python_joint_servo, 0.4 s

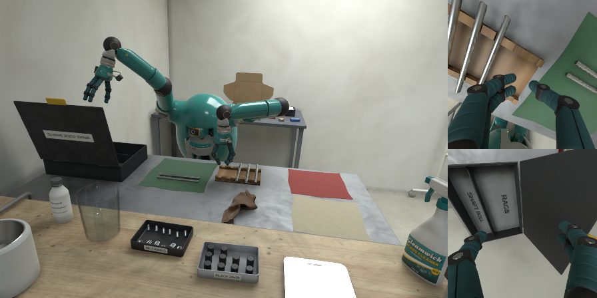R joints 151 11 83 58 77 107 136, 590 -344 360, 25 -25 -93, 97 1 26, 120, tips 0 -69 145, 12 68 147, -12 68 146. L joints 130 74 -88 108 -72 88 -3, 491 199 81, 0 1 -100, 46 -89 -1, 21, tips 0 20 146, 12 -18 147, -12 -18 147. Torso joints 371. Base. Camera 1723 395 621, -92 -15 -36, -17 99 3
right.servo_j([2.634, 0.188, 1.441, 1.007, 1.339, 1.867, 2.378])
right.gripper.move(0.120)
right.move_thumb(0.000, -0.069, 0.145)
right.move_index(0.012, 0.068, 0.147)
right.move_middle(-0.012, 0.068, 0.146)
left.servo_j([2.264, 1.300, -1.535, 1.878, -1.255, 1.528, -0.049])
left.gripper.move(0.021)
left.move_thumb(0.000, 0.020, 0.146)
left.move_index(0.012, -0.018, 0.147)
left.move_middle(-0.012, -0.018, 0.147)
torso.move(0.371)
base.move(0.000, 0.000, 0.000)

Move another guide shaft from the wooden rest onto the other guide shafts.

right.servo_j([2.635, 0.189, 1.441, 1.004, 1.339, 1.868, 2.379])
right.move_thumb(0.000, -0.069, 0.146)
left.servo_j([2.254, 1.420, -1.568, 1.945, -1.287, 1.545, -0.403])
